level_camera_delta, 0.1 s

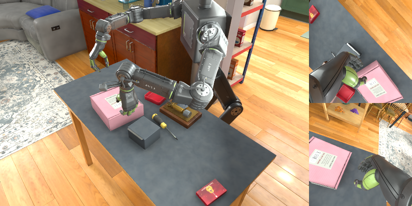R -301 703 1142, 30 95 -5, -86 25 -44, 35, tips 15 22 125, 21 72 125, 4 72 125, -12 72 122, -27 74 109. L -165 705 813, -41 69 59, -40 -72 57, 35, tips 15 -22 124, 22 -72 125, 4 -72 125, -12 -72 122, -28 -74 109. Base. Camera 898, -1 65 76, 100 1 0

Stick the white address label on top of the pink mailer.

done
